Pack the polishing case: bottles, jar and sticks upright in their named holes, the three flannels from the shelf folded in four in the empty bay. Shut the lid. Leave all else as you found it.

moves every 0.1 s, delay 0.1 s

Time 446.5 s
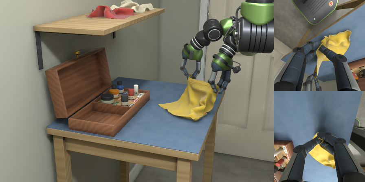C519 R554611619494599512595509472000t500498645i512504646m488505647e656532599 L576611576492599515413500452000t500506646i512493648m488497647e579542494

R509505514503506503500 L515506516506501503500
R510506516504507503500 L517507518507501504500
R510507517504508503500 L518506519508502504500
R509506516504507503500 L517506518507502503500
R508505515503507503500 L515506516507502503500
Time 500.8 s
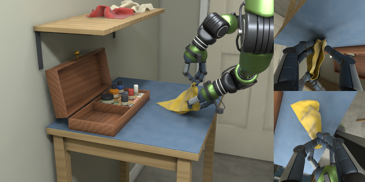C519 R552602578502598522598494517000t500500643i512501647m488508648e636538620 L552623564466567566411500455026t500522645i512479647m488479647e574536466

Lt500495500i500505500m500505500
Lt500495500i500505500m500505500
Lt500495500i500505500m500505500
Lt500495500i500505500m500505500
Lt500495500i500505500m500505500
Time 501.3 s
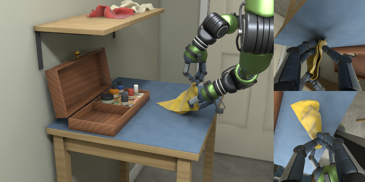C519 R552602578502598522598494517000t500500643i512501647m488508648e636538620 L552623564466567566411500455011t500514645i512486647m488486647e574536466

Lt500495500i500505500m500505500
Lt500495500i500505500m500505500
Lt500495500i500505500m500505500
Lt500495500i500506500m500506500
Lt500494500i500506500m500506500
Lt500498499i500507499m500507499
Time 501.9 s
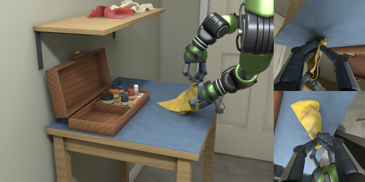C519 R552602578502598522598494517000t500500643i512501647m488508648e636538620 L552623564466567566411500455000t500509647i512493648m488492649e574536466

Lt500495498i500504498m500505498
Lt500484492i500512494m500513494
Lt500474486i500519490m500520489
Lt500468480i500525486m500526485
hold
Li500524487m500525486
hold
Rt500511494i500487493m500484492
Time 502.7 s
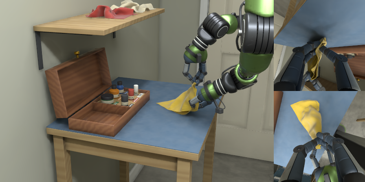C519 R552602578502598522598494517000t500500643i512499646m488508648e636538620 L552623564466567566411500455000t500507646i512495647m488494647e574536466

Rt500514492i500485492m500482491
Rt500516490i500483491m500480490
Rt500519488i500481489m500478488
Rt500521486i500480488m500476487
Rt500522485i500479487m500475486
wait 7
R499497501498501500500 L498495499498501498500
R496494501496503500500 L496489498495502497500
R494491502494505501500 L493483496493504495500
R492489502493506501500t500519487i500482489m500477487 L491479495491505493500
R491489503492506501500t500514492i500486493m500481491 L489476495490505492500t500471482
